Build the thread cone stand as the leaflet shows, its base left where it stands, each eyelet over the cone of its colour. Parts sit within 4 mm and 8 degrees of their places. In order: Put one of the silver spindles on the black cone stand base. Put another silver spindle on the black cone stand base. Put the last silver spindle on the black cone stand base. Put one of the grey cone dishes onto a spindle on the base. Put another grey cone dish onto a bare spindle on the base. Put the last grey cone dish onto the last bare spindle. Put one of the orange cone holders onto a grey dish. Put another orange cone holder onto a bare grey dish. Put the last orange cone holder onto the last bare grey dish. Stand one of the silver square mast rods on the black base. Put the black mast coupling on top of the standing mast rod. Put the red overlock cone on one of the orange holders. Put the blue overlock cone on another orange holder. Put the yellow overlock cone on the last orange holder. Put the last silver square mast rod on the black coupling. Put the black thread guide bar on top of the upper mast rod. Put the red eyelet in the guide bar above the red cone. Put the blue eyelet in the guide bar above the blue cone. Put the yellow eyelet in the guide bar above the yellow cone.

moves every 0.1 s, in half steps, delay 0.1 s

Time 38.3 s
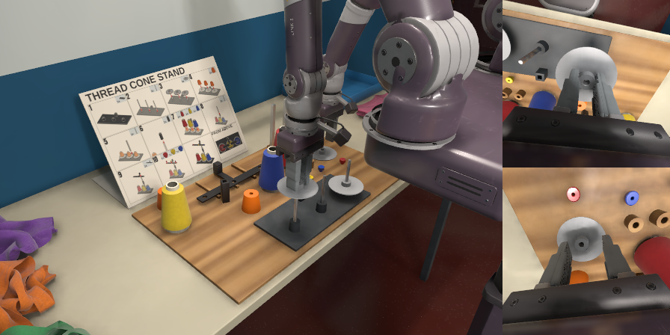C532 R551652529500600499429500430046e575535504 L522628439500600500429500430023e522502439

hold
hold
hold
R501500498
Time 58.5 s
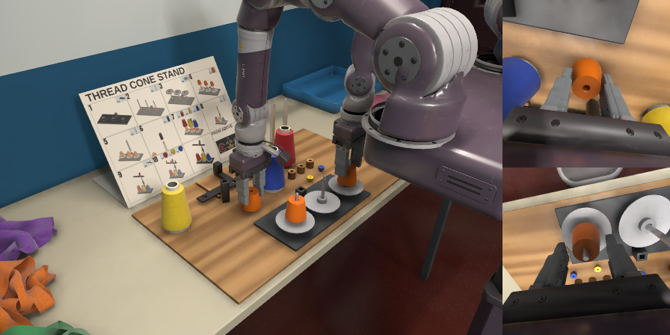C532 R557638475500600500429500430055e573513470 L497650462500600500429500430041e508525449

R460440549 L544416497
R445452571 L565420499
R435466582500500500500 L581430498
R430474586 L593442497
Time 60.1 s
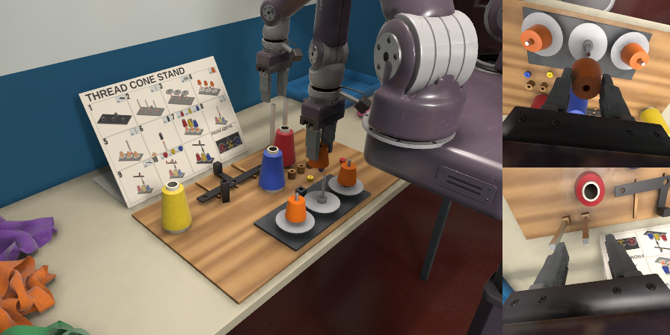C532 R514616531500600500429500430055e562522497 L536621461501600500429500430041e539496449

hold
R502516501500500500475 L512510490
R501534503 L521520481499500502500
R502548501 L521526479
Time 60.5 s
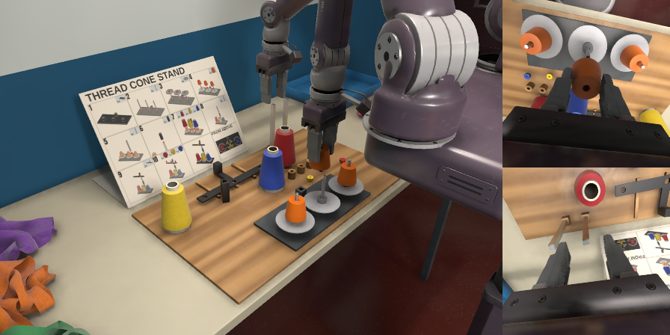C532 R514620531500600499429500430030e562525497 L538624459500600500429500430041e540498450

R500550500e487534509 L514524485
R501550498 L508522493
R502548496 L504520497
R501536498 L501520498
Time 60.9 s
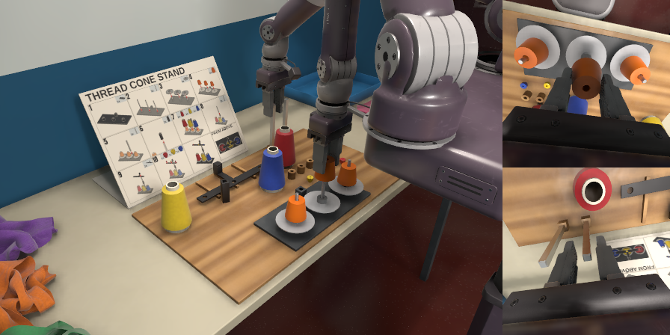C532 R514629532500600499429500430030e560531499 L540628457500600499429499430041e542501452

R501524498 L501520498
R501512498 L502522496
L501526498
L500538500
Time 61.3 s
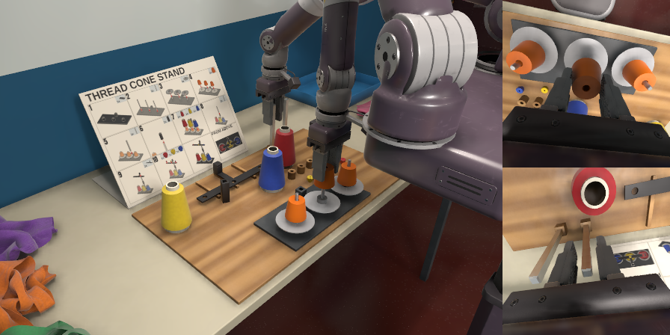C532 R514634532500600500429500430030e559536499 L540633457500600499429500430041e541506454

L501546498
L502538496
L501524498502500501500
L501510498
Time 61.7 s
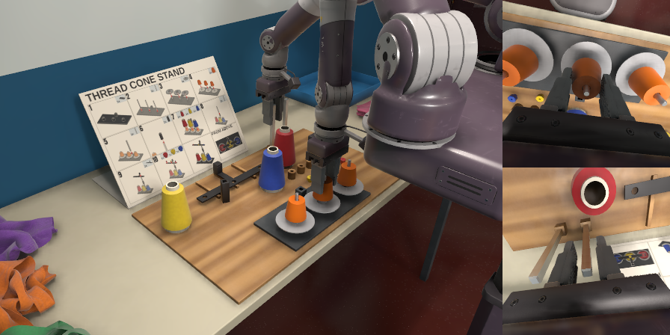C532 R514634532500600500429500430030e559536499 L540643457500600500429500430041e540516458

hold
hold
hold
R503498499500500500470 L501500498500500500514
hold
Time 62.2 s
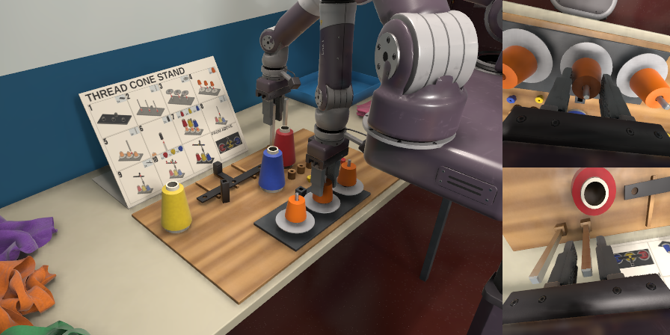C532 R514634532500600500429500430030e559536499 L540643457500600500429500430041e540516458

hold
R501498498 L501498498
R501494498 L501494498
R501478498 L501476498
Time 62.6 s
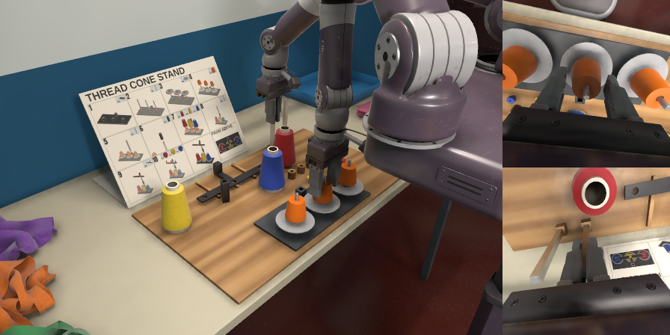C532 R514634532500600499429499430009e559536499 L540643457500600500429500430055e540516458

R501460498 L498456499
R501446498 L483438503500504500500
R502440496 L465434507500508500500
R505430494 L447454512501512498500
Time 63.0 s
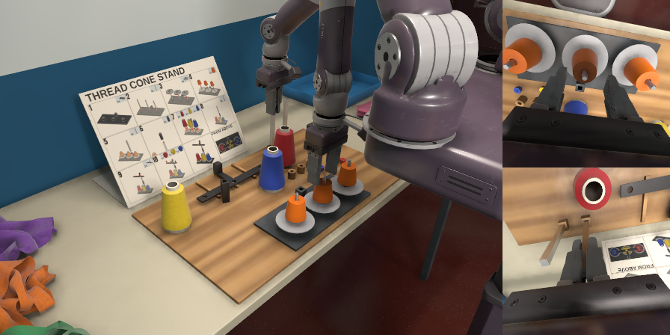C532 R514624532499600500429499430009e561527498 L536631458500600500427500432055e538505453

R509424491 L433480514500516500500
R516422486 L422498513500516500500
R530416470 L413508517500518500500
R543422450 L405516520500520500500
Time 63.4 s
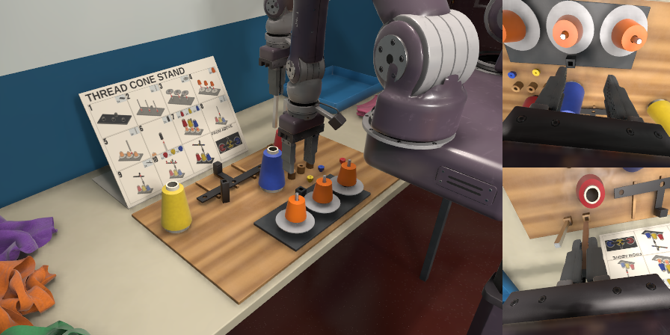C532 R518608528499600500429499430009e565511494 L520630462500600500419500441055e526504449

R549448424 L403522519500522500500
R547480405499500497500 L400528517499522502500
R540510397 L400530517501522503500
R530528394 L403530519502520501500
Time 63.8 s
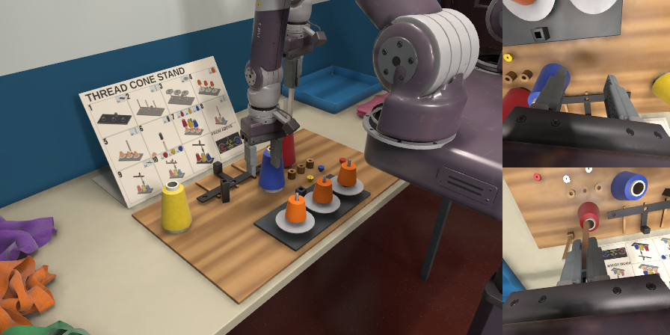C532 R526603510500600501429500430009e571498484 L499635466500600500411500455055e513513447

R520540396 L411526518502518501500
R515546398 L423522515501516503500
R511548396500500500500 L443518512501512503500
R508546399 L467510508501508503500
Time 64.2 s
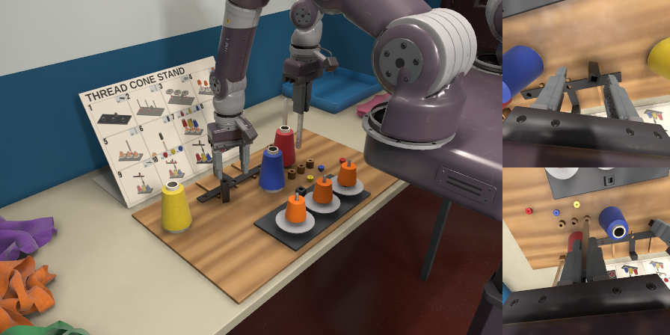C532 R528612489500600501429501430009e568499474 L482640469501600500406501465055e504521445

R505542404 L486504502
R503536417
R502528438
R500518460
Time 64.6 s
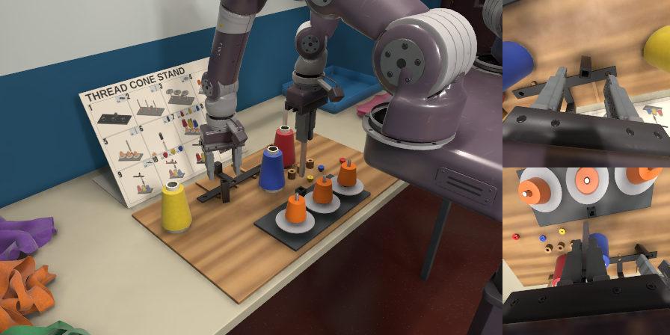C532 R528620471500600501429501430009e564503464 L480641469500600500406500467055e503523445

R501510480
hold
hold
hold
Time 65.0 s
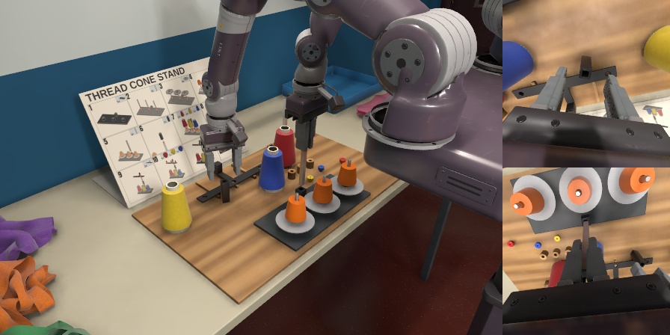C532 R528621469500600500429500430009e564504463 L480641469500600500406500467055e504523445

hold
hold
R504498500 L504496502
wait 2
L503498499
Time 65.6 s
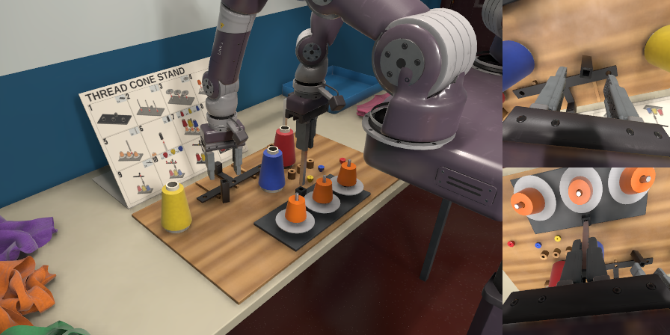C532 R528621469500600500429500430009e564504463 L481641470500600500406500467055e504522445

hold
L503500499500500500480
R502500501 L503504499
R502504501 L503508499
R500506500 L503510499
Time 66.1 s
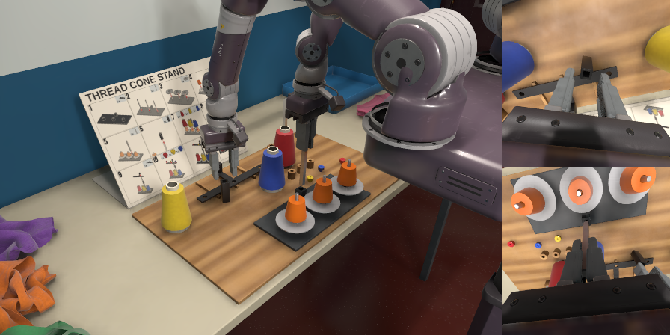C532 R528622469500600500429500430009e564504463 L481641470500600500406500467035e504523445

R500506500 L503510499
R503504499 L502508501
R504504500 L502508501
R503504499 L503510499
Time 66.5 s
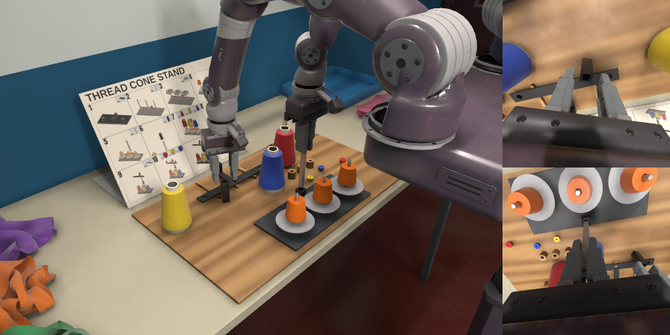C532 R528623469500600500429500430009e563506463 L481644470500600500406500467035e503526446

R502504501 L503510499
R502504501 L501510498
R503506499 L501508498
R503506499 L503508499500498500500
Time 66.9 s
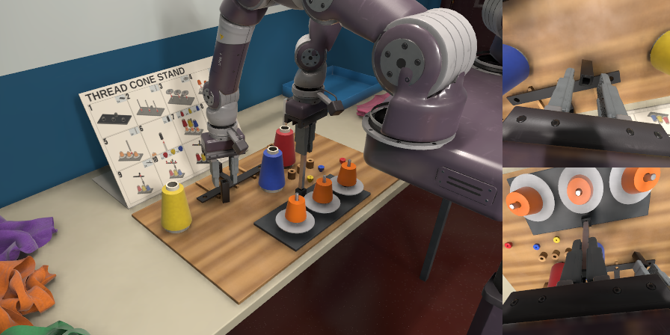C532 R528625469500600500429500430009e562506464 L480647469500600500406500467035e503527446

R503506499 L503510499
R502508501 L503510499
R502508501 L502508501
R503510499 L502506501
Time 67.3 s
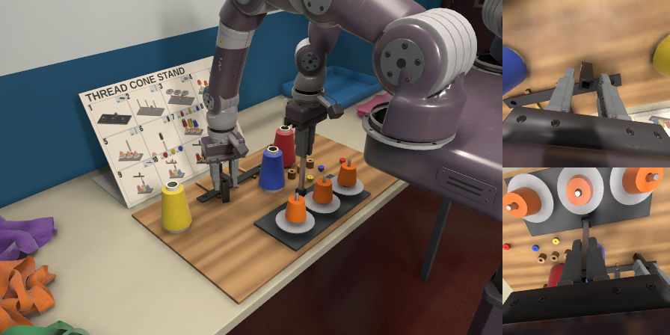C532 R528627469500600500429500430009e561508464 L481649469500600500406500466035e503530446

R503510499 L503504499
R503510499 L503502499
R503508499
R503510499
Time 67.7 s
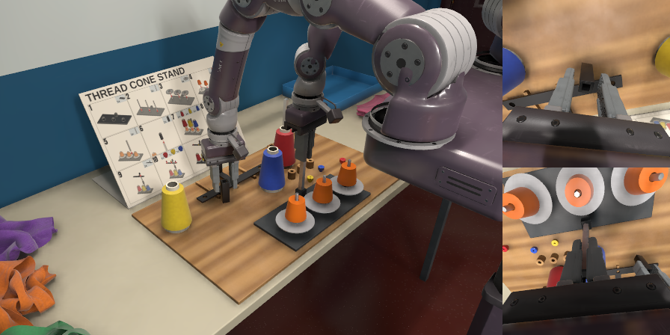C532 R528629469500600500429500430009e561510464 L481650469500600500406500466035e502531446

R502510501
R502510501
R502508501
R503506499
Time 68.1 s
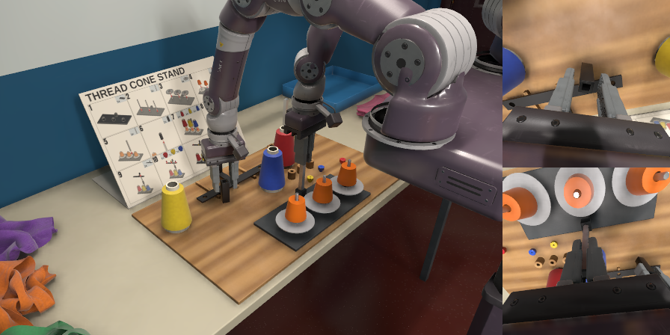C532 R528632469500600500429500430009e560512464 L481650469500600500406500466035e502531447

hold
hold
R502498501500500500540 L503498499500500500465
R502498501500500500540
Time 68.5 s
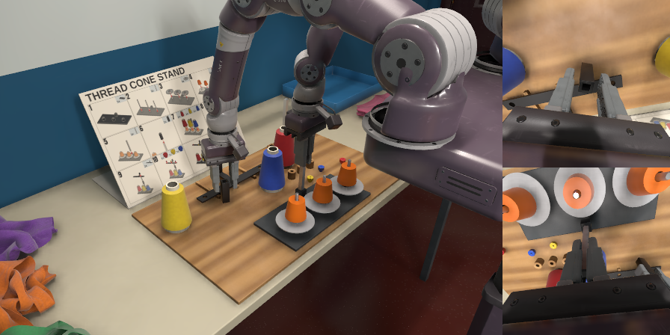C532 R528632469500600500429500430011e559513464 L481650469500600500406500466023e502531446

R503498499500500500540
R503500499500500500528
hold
hold
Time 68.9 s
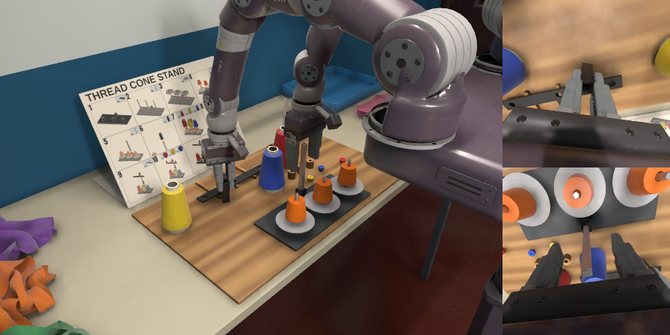C532 R528632469500600500429500430070e559513464 L481650469500600500406500466017e502531446

hold
R503482499
R503458499
R502438501
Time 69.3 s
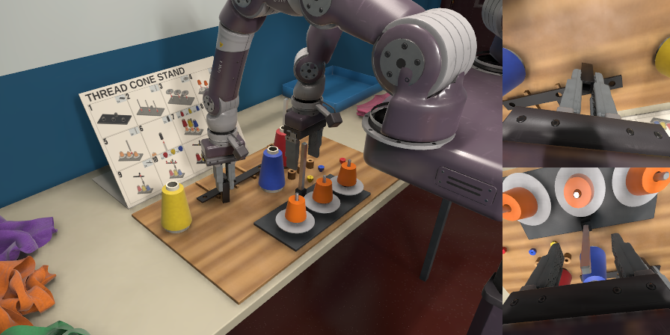C532 R528628469500600500429500430070e561510464 L481650469500600500406500466017e502531446

R502428501
R498442521 L504484500
R494472553 L507464499
R489498581 L518442500500496500500
